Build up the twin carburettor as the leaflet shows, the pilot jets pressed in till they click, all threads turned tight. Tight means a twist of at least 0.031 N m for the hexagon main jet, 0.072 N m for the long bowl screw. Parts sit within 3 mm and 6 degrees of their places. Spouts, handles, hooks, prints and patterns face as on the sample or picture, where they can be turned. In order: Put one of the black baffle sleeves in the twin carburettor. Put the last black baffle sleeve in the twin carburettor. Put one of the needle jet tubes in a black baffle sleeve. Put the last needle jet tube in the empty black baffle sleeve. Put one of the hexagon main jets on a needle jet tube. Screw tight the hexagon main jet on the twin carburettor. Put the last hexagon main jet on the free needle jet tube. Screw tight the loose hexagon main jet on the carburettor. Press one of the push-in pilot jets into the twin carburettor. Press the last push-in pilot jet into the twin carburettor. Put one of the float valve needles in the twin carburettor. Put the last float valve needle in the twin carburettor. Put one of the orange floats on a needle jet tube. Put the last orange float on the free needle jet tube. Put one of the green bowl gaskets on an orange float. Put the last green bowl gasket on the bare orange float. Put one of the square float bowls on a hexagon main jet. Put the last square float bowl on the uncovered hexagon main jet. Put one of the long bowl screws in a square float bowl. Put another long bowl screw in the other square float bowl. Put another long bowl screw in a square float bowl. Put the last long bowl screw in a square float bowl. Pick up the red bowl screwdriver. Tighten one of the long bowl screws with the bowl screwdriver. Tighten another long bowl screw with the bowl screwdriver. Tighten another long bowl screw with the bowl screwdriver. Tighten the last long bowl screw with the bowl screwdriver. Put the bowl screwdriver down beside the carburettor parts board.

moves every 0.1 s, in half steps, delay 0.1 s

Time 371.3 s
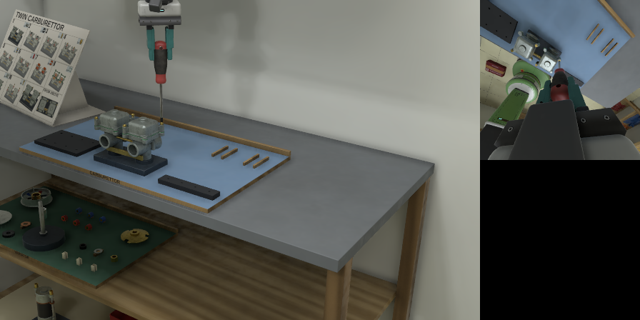C523 R456604642500600500600500501031e382552678

R500504498500620500500e502490500
R500504498500620500500
R500504498500614500500
R500504498500588500500e502494500
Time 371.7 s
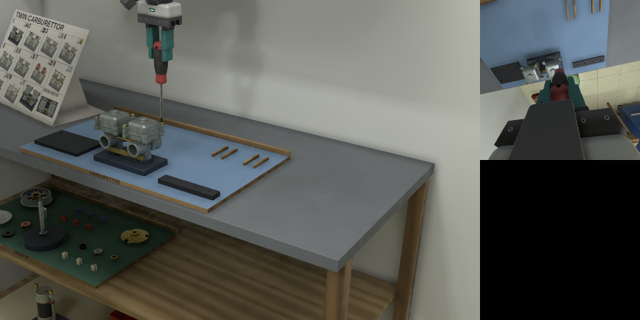C523 R456604642500600500567500426031e382551678

R498504500500560500500
R498504500500546500500
R498504500500542500500
R500504500502540500500
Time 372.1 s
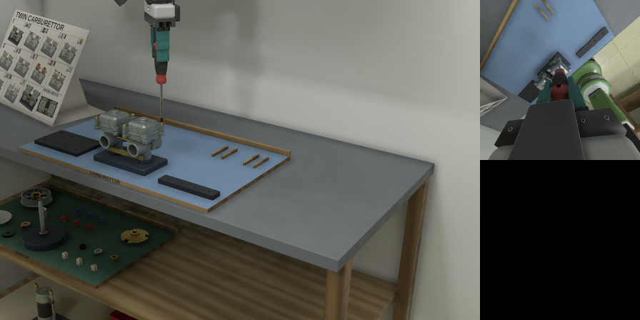C523 R456604642500600500530499405031e382550678

R500504500502540500500
R500504500500540500500
R498504500500542500500e502494498
R498504500502542500500
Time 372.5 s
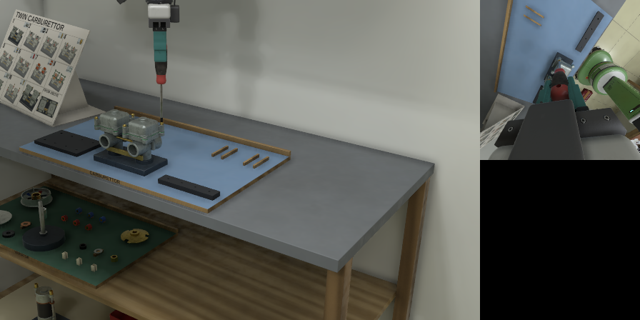C523 R456604642500600500498500400031e382549678

R498504500502540500500
R500504500500540500500
R500504500500540500500
R500504500502540500500
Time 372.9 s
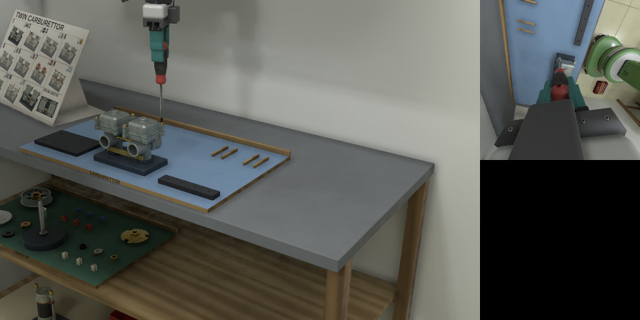C523 R456604642500600500474500403031e382549678

R500504500502542500500
R498504500500542500500
R498504500500540500500e496494501
R498504500500540500500
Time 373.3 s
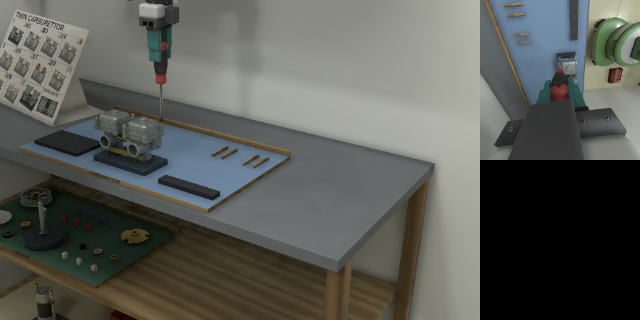C523 R456604641500600500448500415031e382548678

R500504500502546500500
R500504500502574500500
R498504500500602500500e502494498
R498504502500616500500
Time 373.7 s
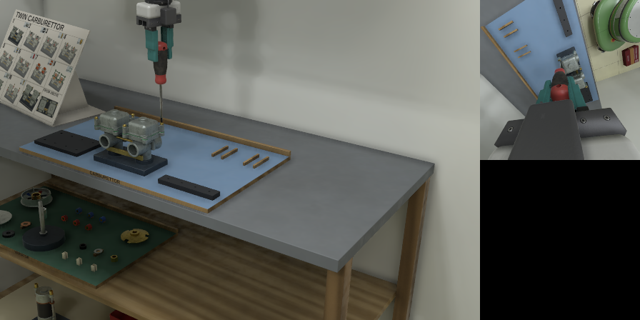C523 R456604641500600500416500445031e382547678

R498504502500618500500
R500504502500620500500e500494500
R500504502500616500500
R500504500500588500500
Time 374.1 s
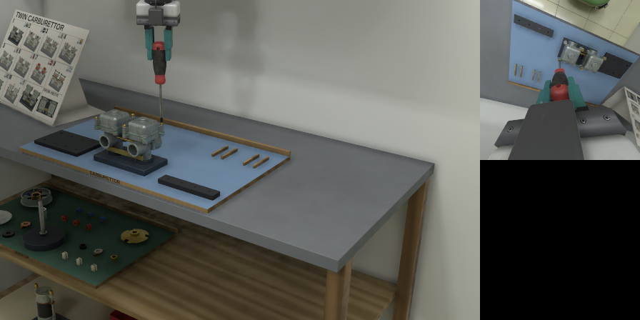C523 R456604642500600499407500536031e382546678

R498504500502560500500
R498504500500546500500
R500504502500542500500
R500504500500540500500
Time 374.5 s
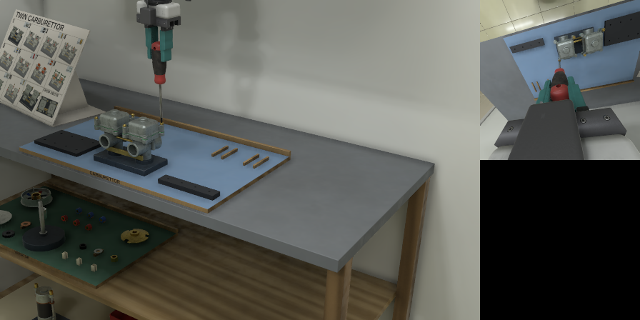C523 R456605642500600500424500564031e381546678

R500504500500546500500e500496500
R500504500500572500500
R500502502500592500500e502510498
R500498500500568500500
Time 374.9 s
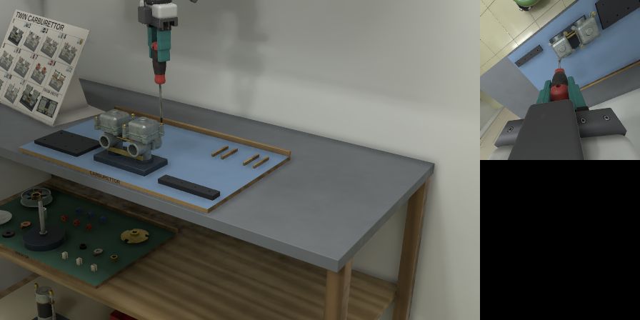C523 R456605642500600500465500594031e382547678

R500492500
R500490500500492500500
R500494500500472500500
R498498500500462500500
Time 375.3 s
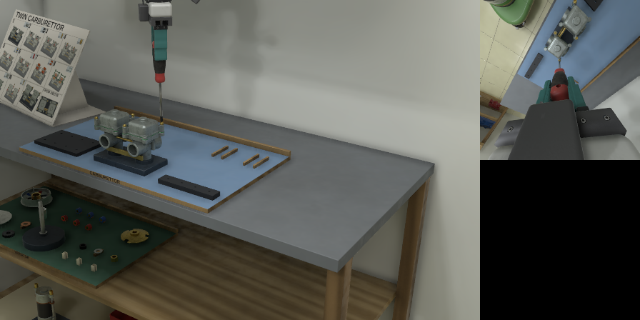C523 R456603642500600500467500594031e381547678

R498500498500460500500
R500500498500460500500
R500500498500456500500
R500498500502430500500
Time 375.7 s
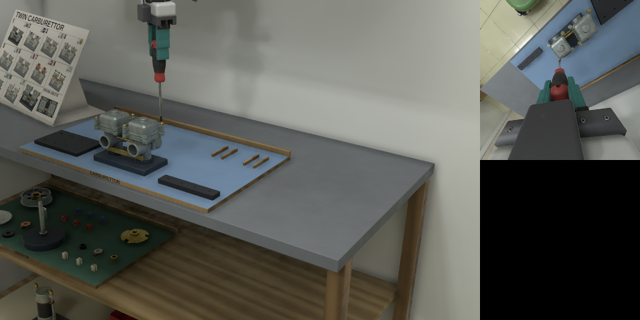C523 R456603642500600500444500583031e381548678

R500498498502402500500e504496501
R500500498500386500500
R500500498500384500500
R500500498500382500500e502502500
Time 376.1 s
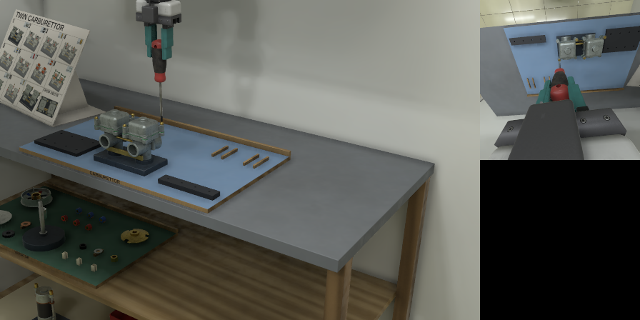C523 R456604642500600500403500526031e382549678

R500498498500382500500
R500498500500382500500
R500498500500382500500e500504500
R502500498500382500500
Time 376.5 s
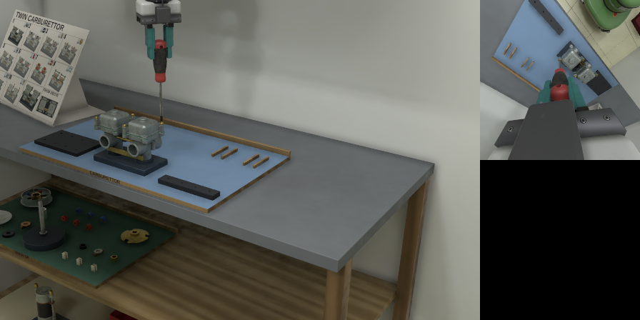C523 R456603642500600500417500444031e382549678

R502500498500384500500
R502500500500384500500e504506499
R502498500500382500500
R500498500500382500500e500502500
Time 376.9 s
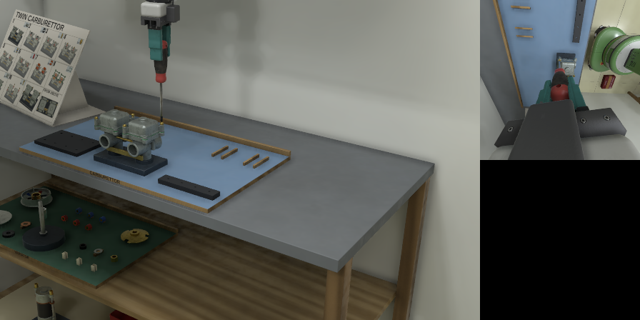C523 R456603642500600500488500401031e383551678

R500500500500382500500
R500498502500382500500
R500498500500382500500e502506498
R500500500500382500500
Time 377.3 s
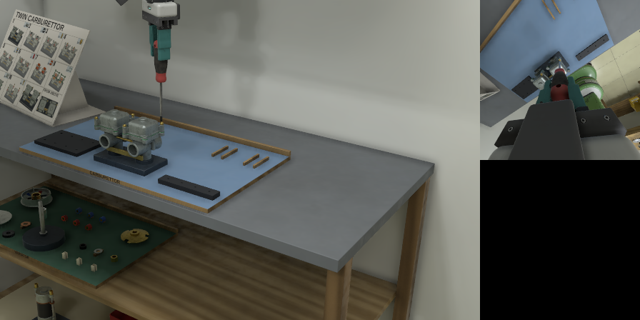C523 R456603642500600500575500433031e383552678

R500500500500382500500e496506501
R500500502500382500500
R500498502500390500500
R500504500500430500500
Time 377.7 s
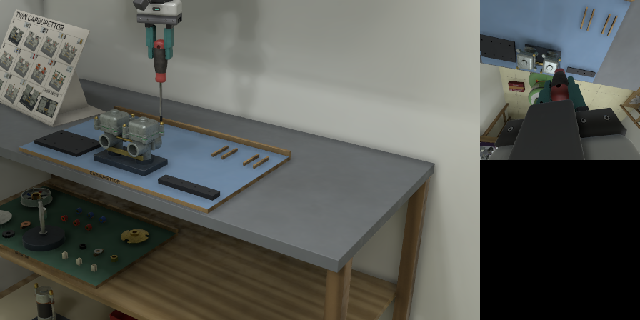C523 R456604642500600500599500511031e383554678

R500510500
R500508500500496498500
hold
R500502500500500500500
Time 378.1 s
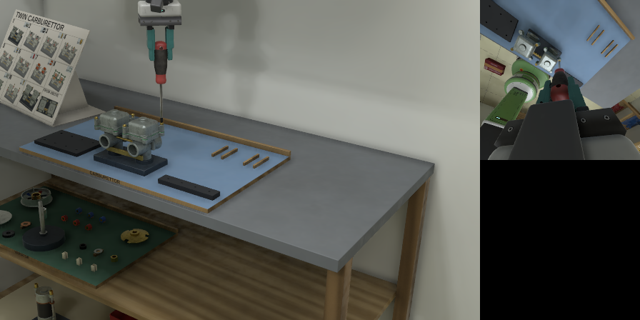C523 R456605642500600500597500523031e382556678

hold
hold
R500504498500548500500e502490500
R500504498500596500500
R500504498500618500500
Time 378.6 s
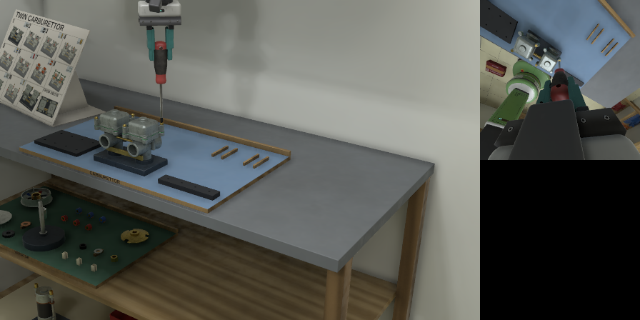C523 R456605642500600500600500491031e382554678

R500504498500620500500e500488502
R500504498500620500500
R498504498500620500500
R498504498500620500500e500494500
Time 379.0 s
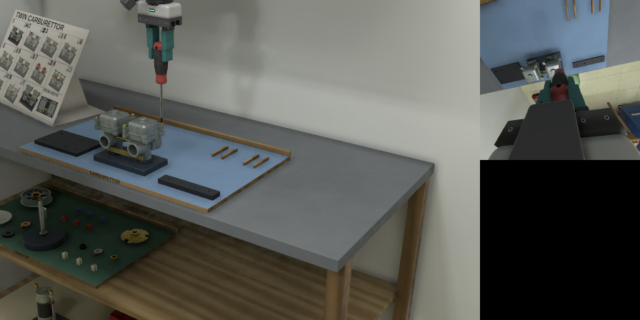C523 R456605642500600500558500419031e382552678

R498504498500620500500
R498504498500620500500e500492500
R498504500500620500500
R498504500500620500500e500490500
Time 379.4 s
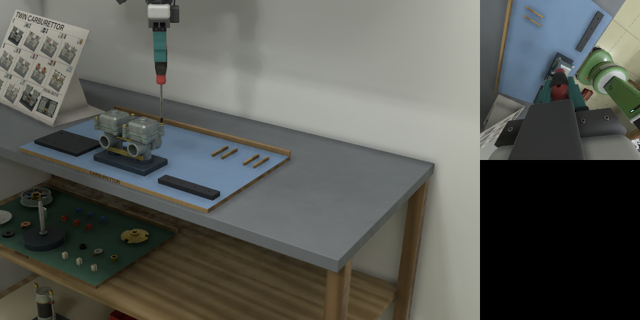C523 R456605642500600500477500403031e382550678

R498504500502620500500
R498504500502620500500
R498504500502620500500e498492502
R498504502500620500500
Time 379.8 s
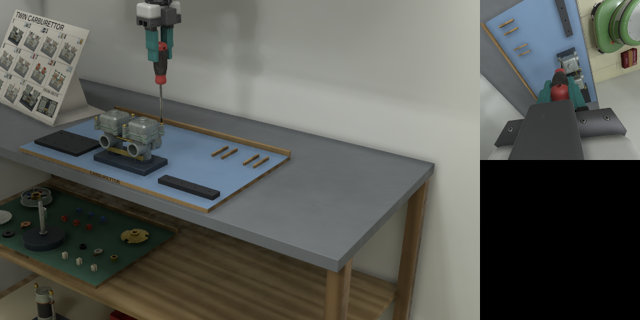C523 R456605641500600500417500445031e382549678

R498504502500620500500
R500504502502620500500e498492502
R500504502502620500500
R500504502502620500500
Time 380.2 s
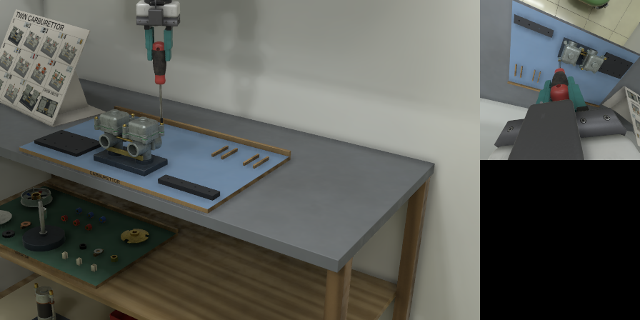C523 R456605642500600500404500527031e382547678

R500504502500620500500e500492500
R500504502500620500500
R500502502500612500500
R500496500500572500500
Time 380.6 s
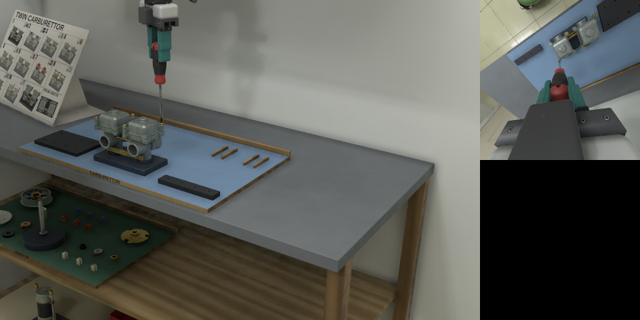C523 R456605642500600500456500590031e382546678

R500492500e500508500
R498492500502492500500e500512500
R498496500500470500500e498506500
R500498500500462500500
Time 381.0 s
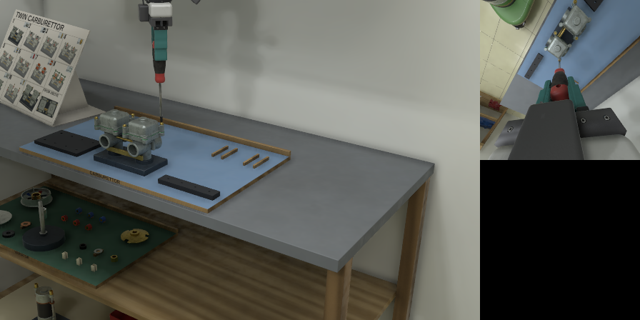C523 R456604642500600500470500595031e382548678

R500498500500462500500
R500498498500462500500
R500500498500456500500
R500500498500430500500
